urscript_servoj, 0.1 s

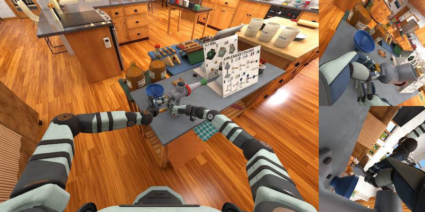R joints 52 36 115 70 20 -35 156, 618 -61 101, 80 53 -27, -50 85 17, 4, tips 13 31 104, 20 47 105, 6 48 105, -8 37 47. L joints 78 27 74 97 -4 44 26, 610 -42 168, 50 -87 -4, -73 -45 52, 8, tips 14 -28 105, 20 -50 106, 5 -48 105, -8 -36 48. Torso joints 749. Base. Head 0 50. Camera 133 -1 678, 64 0 -77, 0 -100 0
servoj([0.9002, 0.6216, 2.0031, 1.2177, 0.3539, -0.6087, 2.7266]) # right
rq_move(243) # right
set_thumb([0.013, 0.031, 0.104]) # right
set_index([0.020, 0.047, 0.105]) # right
set_middle([0.006, 0.048, 0.105]) # right
set_ring([-0.008, 0.037, 0.047]) # right
servoj([1.3669, 0.4721, 1.2894, 1.6976, -0.0777, 0.7708, 0.4513]) # left
rq_move(229) # left
set_thumb([0.014, -0.028, 0.105]) # left
set_index([0.020, -0.050, 0.106]) # left
set_middle([0.005, -0.048, 0.105]) # left
set_ring([-0.008, -0.036, 0.048]) # left
set_torso([0.749])
set_base([0.000, 0.000, 0.0000])
set_head([0.0001, 0.8716])

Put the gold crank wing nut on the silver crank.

servoj([0.9363, 0.6423, 1.9617, 1.2481, 0.3626, -0.5526, 2.6700]) # right
rq_move(255) # right
set_thumb([0.017, 0.050, 0.097]) # right
set_index([0.017, 0.037, 0.101]) # right
set_middle([0.004, 0.040, 0.100]) # right
servoj([1.4061, 0.3837, 1.0350, 1.6396, -0.5317, 0.8558, 0.0825]) # left
rq_move(255) # left
set_thumb([0.014, -0.039, 0.102]) # left
set_index([0.019, -0.045, 0.104]) # left
set_middle([0.005, -0.042, 0.103]) # left
set_base([0.000, 0.000, -0.0001])
